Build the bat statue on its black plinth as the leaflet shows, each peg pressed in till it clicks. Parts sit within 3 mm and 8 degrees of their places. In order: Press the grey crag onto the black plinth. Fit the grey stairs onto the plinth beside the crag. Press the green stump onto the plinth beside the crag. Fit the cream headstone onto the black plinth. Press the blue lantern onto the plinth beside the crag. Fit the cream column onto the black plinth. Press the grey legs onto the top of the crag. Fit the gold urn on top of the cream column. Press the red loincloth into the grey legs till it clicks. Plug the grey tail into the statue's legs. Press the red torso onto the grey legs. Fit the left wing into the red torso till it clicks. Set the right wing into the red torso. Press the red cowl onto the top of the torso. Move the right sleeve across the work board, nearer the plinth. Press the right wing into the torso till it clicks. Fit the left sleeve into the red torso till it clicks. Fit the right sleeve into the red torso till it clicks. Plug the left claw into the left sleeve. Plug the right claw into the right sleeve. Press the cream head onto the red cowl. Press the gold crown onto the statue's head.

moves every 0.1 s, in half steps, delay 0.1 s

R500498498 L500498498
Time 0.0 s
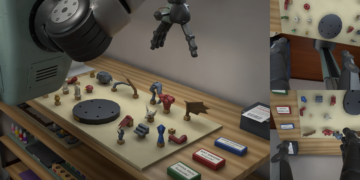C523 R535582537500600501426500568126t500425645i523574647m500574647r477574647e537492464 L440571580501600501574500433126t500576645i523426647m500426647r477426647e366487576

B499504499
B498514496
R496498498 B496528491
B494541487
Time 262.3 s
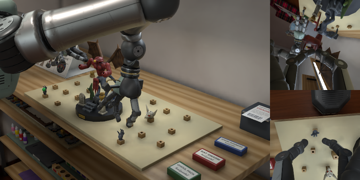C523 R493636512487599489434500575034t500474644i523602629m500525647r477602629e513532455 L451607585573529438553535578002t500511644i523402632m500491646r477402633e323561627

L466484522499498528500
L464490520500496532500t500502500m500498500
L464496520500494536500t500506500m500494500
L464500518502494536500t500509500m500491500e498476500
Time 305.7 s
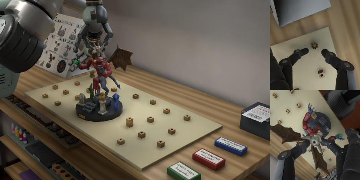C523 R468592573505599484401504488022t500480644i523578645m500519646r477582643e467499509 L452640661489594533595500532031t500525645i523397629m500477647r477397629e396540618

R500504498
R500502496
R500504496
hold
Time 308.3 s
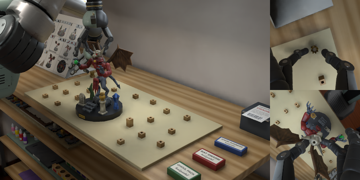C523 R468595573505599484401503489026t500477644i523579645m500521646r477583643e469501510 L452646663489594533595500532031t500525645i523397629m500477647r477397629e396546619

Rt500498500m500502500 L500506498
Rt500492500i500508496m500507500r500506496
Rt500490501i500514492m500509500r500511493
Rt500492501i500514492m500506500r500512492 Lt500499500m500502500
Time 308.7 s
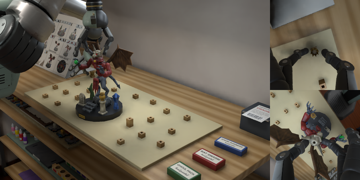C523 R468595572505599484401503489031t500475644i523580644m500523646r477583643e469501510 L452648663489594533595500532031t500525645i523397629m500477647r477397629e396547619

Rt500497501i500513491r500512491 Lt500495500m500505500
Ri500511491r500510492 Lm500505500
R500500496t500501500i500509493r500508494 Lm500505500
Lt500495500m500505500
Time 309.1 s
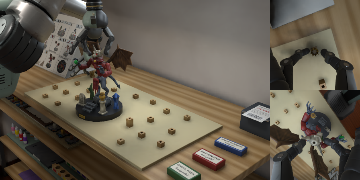C523 R468595572505599484401503489043t500468645i523597634m500529646r477598633e469501510 L452648663489594533595500532024t500522645i523397629m500480647r477397629e396547619

Lm500505500
Lt500496500m500506500
Lt500496500m500500499
L500498498t500500501m500502499
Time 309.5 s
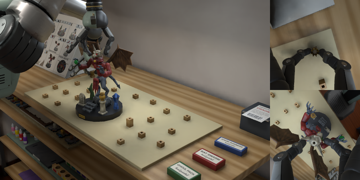C523 R468596572505599484401503489043t500469645i523602629m500529646r477602629e469501510 L451647663489594533595500532017t500518645i523397629m500484647r477397629e396547619

Lt500488496i500503502m500521491r500503503
Lt500477488i500505505m500538478r500506505
Lt500469481i500506505m500547466r500506505
Li500506505m500545467r500506505
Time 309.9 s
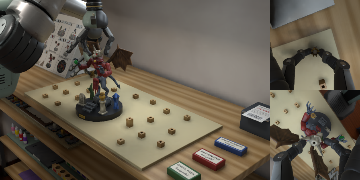C523 R468596572505599484401503489043t500469645i523602629m500529646r477602629e469501510 L451648663489594533595500532013t500516645i523400631m500486646r477399631e396547619

Lt500470482i500506505m500546467r500506505
Lt500471483i500507505r500506505
Li500507505r500506505
hold
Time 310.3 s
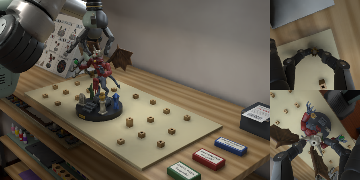C523 R468596572505599484401503489043t500469645i523602629m500529646r477602629e469501510 L451648663489594533595500532011t500514644i523407637m500486646r477407637e396547619

R500496496 L500496496i500505503
R498484498 L500486496
R498468502 L500474496
R498450500 L499458494i500504502r500499499
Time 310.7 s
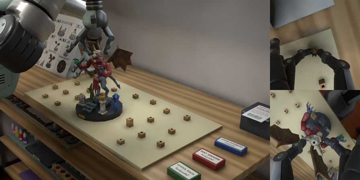C523 R468594573505599484401503489043t500469645i523602629m500529646r477602629e468500510 L451647663489594533595500532011t500514644i523413641m500486646r477412641e396547619

R499440492502500500500 L499446488500498500500
R510452461504500502500 L503432475
R522476425504500502500e544472426 L506422463500498500500i500503502
R529500406506500503500e563482414 L510414450500496502500
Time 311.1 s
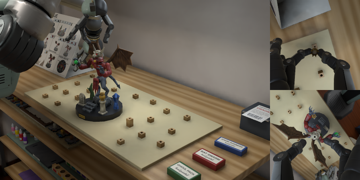C523 R468584570505599486401503489043t500469645i523602629m500529646r477602630e467495504 L452636661490594533595499532011t500514644i523417643m500486646r477415643e394540619

R527518404506500503500e569498414 L511412442500496502500e509442475
R525530406506500501500e565510418 L513412440i500500499e512432466
R524536413506500501500e560514423 L511416440500496500500e514430460
R522540413504500504500e556518423 L509416435e515430452
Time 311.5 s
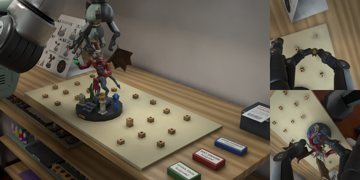C523 R474587550504599491401503489043t500469645i523602629m500529646r477602630e481493484 L454617649489594533594499534011t500514644i523419644m500486646r477416643e394527614

R522544413504500504500t500501500m500499500e550524426 L510420430498496502500i500503501e516434448
R523548417506500501500t500503499m500495499e546528426 L512424428498496502500e517438442
R523552419506500501500t500501500m500499500e542532429 L513426424e517436436
R521556423504500502500t500504499m500495499e541540433 L513432422500496500500e517444434
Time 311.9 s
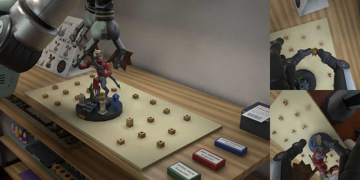C523 R480597532502600495401501489041t500470645i523602629m500528646r477602630e492498466 L457600635487594532593500537011t500514644i523421644m500486646r477416643e395511603

R520560425504500502500t500500501m500501501e551562434 L515434418500496500500e516446428
R515560438504500502500e546564446 L514442416498496502500e518458431
R512560450504500502500e538562459 L514446414498496500500e518462429
R506552469e533558476 L516456410500496500500e516468430
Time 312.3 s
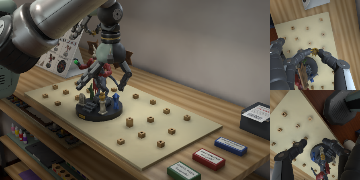C523 R484610516500600499401500489038t500471645i523602629m500527647r477602630e502510451 L460586617486594532592500540011t500514644i523422645m500486646r477416643e398498588

R502540484502500500500m500501500 L515464406500496500500e518472427
R499522494 L515476402498496500500e520482433
L513488404498496500500e524494443
L513502406500496500500e524498443
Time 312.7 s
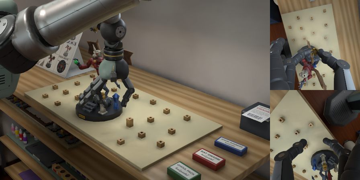C523 R486620512500600501401500488040t500470645i523602629m500528647r477602630e507518447 L464578596485594532590500543011t500514644i523422645m500486646r477416643e401491573

L514514414e527502451
L512522428498498500500e527510469
L508528445498498500500
L504528463
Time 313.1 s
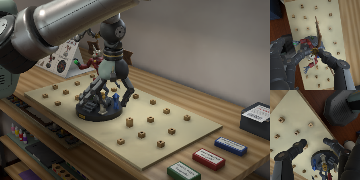C523 R486620511500600501401500488040t500470645i523602629m500528647r477602630e507518447 L468581577484593532589500545011t500514644i523422645m500486646r477416643e405491563

L500524480500498500500
L497512492
L498502498
hold
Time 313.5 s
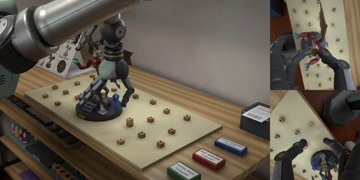C523 R486620512500600500401500488040t500470645i523602629m500528647r477602630e507518447 L469586571483593532589500546011t500514644i523422645m500486646r477416643e409494562

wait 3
R496498500 L494498501
R494498503 L492498503
hold
L496500502
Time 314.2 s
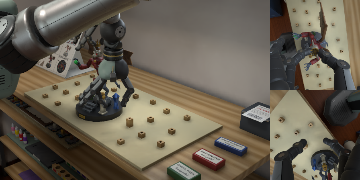C523 R486620512500600501401500488040t500470645i523602629m500528647r477602630e507518448 L468586571484593532589500546011t500514644i523422645m500486646r477416643e408494562

hold
hold
hold
R496498500 Le508514519
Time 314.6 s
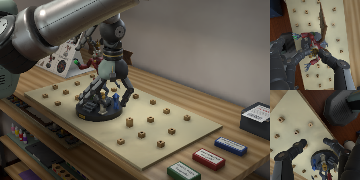C523 R486620512500600501401500488040t500470645i523602629m500528647r477602630e507518448 L468586572484593532589500546011t500514644i523422645m500486646r477416643e408494562

Le514524535
Le516528534
Le517524522
L498502500499496510500
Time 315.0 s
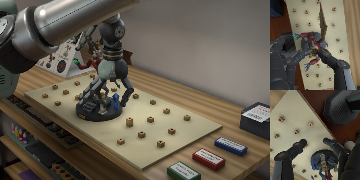C523 R485620512500600500401500488040t500470645i523602629m500528647r477602630e507518448 L468586572484594531589500546011t500514644i523422645m500486646r477416643e410498568

L500504498496494519500e536518446
L502504498498496514500
L500504498
L496506502
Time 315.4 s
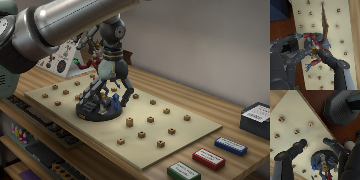C523 R486620512500600501401500488040t500470645i523602629m500528647r477602630e507518448 L469587571474592529587509548011t500514644i523422645m500486646r477416643e415501562

L494506503
hold
L496506500
hold
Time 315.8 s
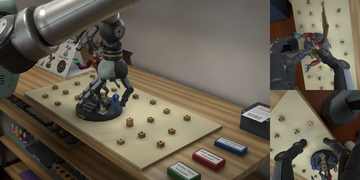C523 R485620512500600501401500488040t500470645i523602629m500528647r477602630e507518448 L469588572474592529587509548011t500514643i523422645m500486646r477416643e416501562

hold
hold
L496498500
L496492500
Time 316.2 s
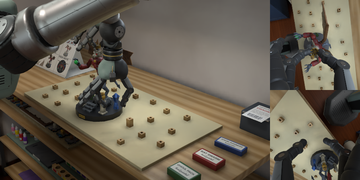C523 R485620512500600501401500488040t500470645i523602629m500528647r477602630e507518448 L469588571474592529587509548011t500514643i523422645m500486646r477416643e416501562

hold
hold
hold
hold
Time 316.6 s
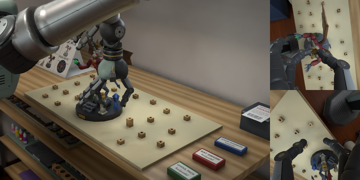C523 R485620512500600501401500488040t500470645i523602629m500528647r477602630e507518448 L469587572474592529587509548011t500514643i523422645m500486646r477416643e416501562

L496498500
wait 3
R496492500e502496504 L496500500e504498502
R496484500e502488504 Le507494505
R498476500e502480502 Le509490509
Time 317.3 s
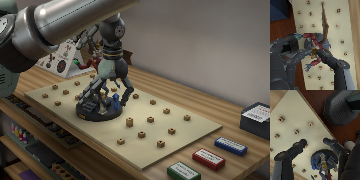C523 R485619512500600500401500488040t500470645i523602629m500528647r477602630e507518448 L469587572474592529587509548011t500514643i523422645m500486646r477416643e416501562

R498472500e500474502 Le509488511
R498466500e500468502 Le512486513
R496462500e500466502 Le512484513
R496460500e500464502 L496500498e512482513
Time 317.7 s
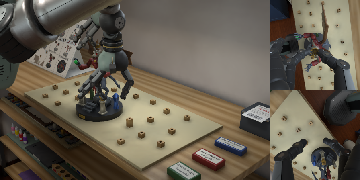C523 R486612512500600501401500488040t500470645i523602629m500528647r477602630e507512448 L469587572474592529587509548011t500514643i523422645m500486646r477416643e417497564

R496460500e500462502 Le514482513
R498460500e502462504 Le514482513
R498462500e502464504 Le513484511
R496466500e500468502 Le511486509
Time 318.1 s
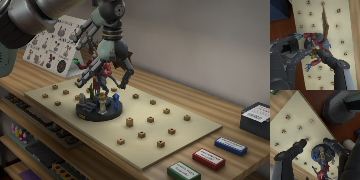C523 R486603512500600501401500488040t500470645i523602629m500528647r477602630e507503448 L469587572474592529587509548011t500514643i523422645m500486646r477416643e420493567

R496470498e500474502 L496498498e509490505
R496474498e500478502 Le506492503
R496484500e500486502
R498490500e500494502
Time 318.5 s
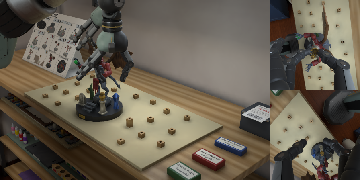C523 R485598512500600500401500488040t500470645i523602629m500528647r477602630e507497448 L469587571474592529587509548011t500514643i523422645m500486646r477416643e421490569

hold
hold
L496496500
L498494500498500502500
Le504498483
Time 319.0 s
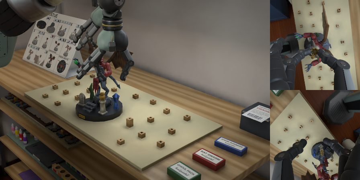C523 R486597512500600500401500488040t500470645i523602629m500528647r477602630e507496448 L469587572474592529587509548011t500514643i523422645m500486646r477416643e421489569

L498500500498500502500
L496502500e503498488
L496504500
L496504500
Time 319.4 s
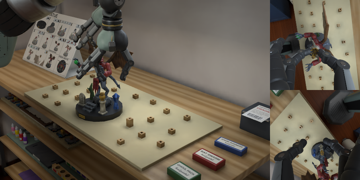C523 R486597512500600501401500488040t500470645i523602629m500528647r477602630e507496448 L469587572472592528587511548011t500514643i523422645m500486646r477416643e422488567

L496504500
L496502500
hold
hold
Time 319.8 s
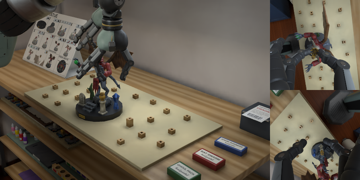C523 R486597512500600501401500488040t500470645i523602629m500528647r477602630e507496448 L469588572472592528587511548011t500514643i523422645m500486646r477416643e422489567

L496494500
L496488500
hold
L496498498502502500500
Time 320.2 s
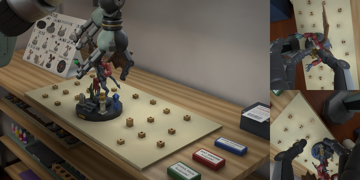C523 R486597512500600501401500488040t500470645i523602629m500528647r477602630e507496448 L469587572472592528587511548011t500514643i523422645m500486646r477415643e422488567

hold
L496502498
L496504500
L496504500
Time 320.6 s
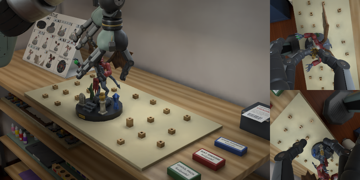C523 R486597512500600501401500488040t500470645i523602629m500528647r477602630e507496448 L469587571473592529587511547011t500514643i523422645m500486646r477415643e422488566

L496502500
R496498500 L496502500
hold
hold
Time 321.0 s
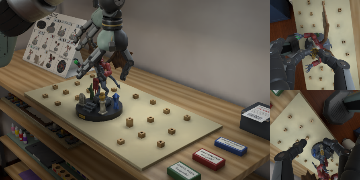C523 R486597512500600501401500488040t500470645i523602629m500528647r477602630e507496448 L469588571473592529587511547011t500514643i523422645m500486646r477415643e422489566

hold
L496500500
L496502500
L496502500
L496502500
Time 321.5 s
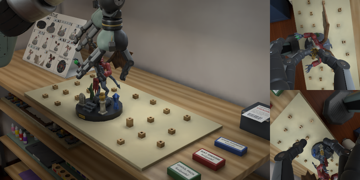C523 R485597512500600501401500488040t500470645i523602629m500528647r477602630e507496448 L469589571473592529587511547011t500514643i523422645m500486646r477415643e422489566

hold
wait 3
L496500500
L496506500
L496512500
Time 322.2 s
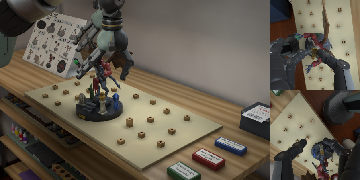C523 R485597512500600501401500488040t500470645i523602629m500528647r477602630e507496448 L469589571473592529587511547011t500514643i523422645m500486646r477415643e422489567

L494514501
L494516501
L494516501
hold
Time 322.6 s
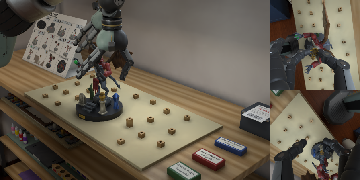C523 R485597512500600501401500488040t500470645i523602629m500528647r477602630e507496448 L469590571473592529587510548011t500514643i523422645m500486646r477415643e423490567

hold
L496508500
L496500500
L496496500
